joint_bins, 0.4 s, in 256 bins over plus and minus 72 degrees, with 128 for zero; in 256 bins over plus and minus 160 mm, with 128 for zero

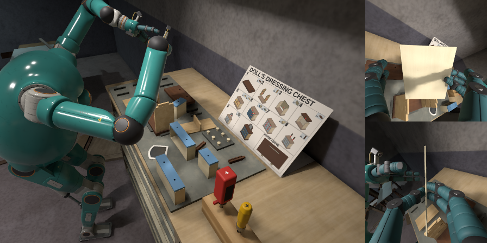R joints 97 59 -31 103 111 -55 100, 525 14 357, 16 93 -32, 87 -29 -40, 0, tips 0 -8 145, 12 7 146, -12 6 146. L joints -19 134 82 126 -111 57 27, 515 102 364, 85 -32 -42, 1 -79 62, 126, tips 0 84 140, 12 -82 141, -12 -83 142. Torso joints 379. Base. Camera 401 -963 689, 17 78 -60, 98 -22 0

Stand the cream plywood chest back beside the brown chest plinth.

147 126 124 108 136 88 99 0 128 128 128 128 128 128 128 128 128 125 109 129 131 156 111 104 255 128 128 128 128 128 128 128 128 128 128 128 128 128
